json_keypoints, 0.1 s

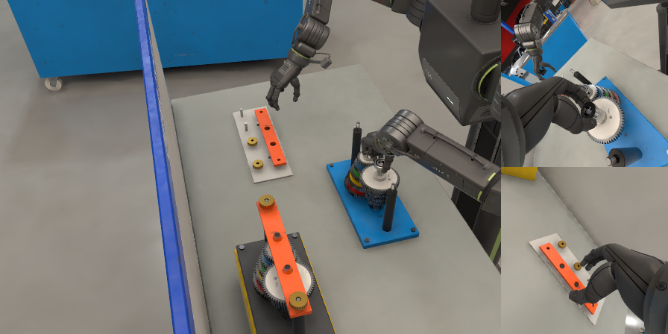R 479 -179 134, 0 0 -100, 97 26 0, 48, tips 13 9 104, 20 69 105, 5 70 105, -9 34 56, -18 33 50. L 340 159 173, 0 -1 -100, 0 100 -1, 25, tips 12 -19 104, 20 -57 105, 6 -56 105, -9 -35 47, -18 -35 42. Base. Camera 756 980 1047, -10 -71 -70, -97 21 -8
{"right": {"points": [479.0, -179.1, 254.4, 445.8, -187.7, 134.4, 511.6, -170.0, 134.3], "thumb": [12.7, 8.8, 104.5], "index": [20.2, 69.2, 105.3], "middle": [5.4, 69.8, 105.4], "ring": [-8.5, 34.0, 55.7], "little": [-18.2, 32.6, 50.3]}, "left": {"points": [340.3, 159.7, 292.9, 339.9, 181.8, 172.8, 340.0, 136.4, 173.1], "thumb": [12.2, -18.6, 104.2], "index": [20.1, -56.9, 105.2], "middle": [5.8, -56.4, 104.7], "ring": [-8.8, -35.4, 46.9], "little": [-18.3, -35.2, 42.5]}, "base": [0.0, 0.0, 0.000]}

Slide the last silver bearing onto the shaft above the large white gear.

{"right": {"points": [479.4, -179.0, 254.1, 446.2, -187.6, 134.1, 511.9, -170.0, 134.0], "thumb": [12.8, 8.9, 104.5], "index": [20.2, 68.6, 105.2], "middle": [5.4, 69.9, 105.3], "ring": [-8.6, 33.8, 55.0], "little": [-17.9, 32.5, 50.2]}, "left": {"points": [340.2, 159.3, 291.7, 339.9, 174.5, 171.7, 340.0, 144.0, 171.7], "thumb": [12.7, -29.1, 102.2], "index": [19.6, -51.4, 103.7], "middle": [5.2, -51.3, 103.2], "ring": [-8.8, -36.4, 46.9], "little": [-17.9, -35.2, 42.4]}}
